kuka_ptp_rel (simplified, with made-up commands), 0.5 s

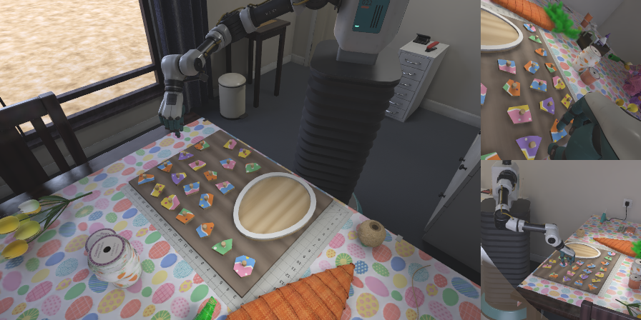R joints -3 65 87 78 -50 -22, 429 -549 137, 0 0 -100, 97 24 0, 11, tips 15 28 124, 15 66 126, 6 43 74, -10 41 66, -21 40 59. Torso joints 395. Base. Camera 1112 -89 723, -70 -24 -67, -32 95 0

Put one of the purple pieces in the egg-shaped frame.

PTP_REL {A1 5.51, A2 -10.30, A3 -9.19, A4 -5.28, A5 -1.43, A6 -8.90}
GRIP(11.2)
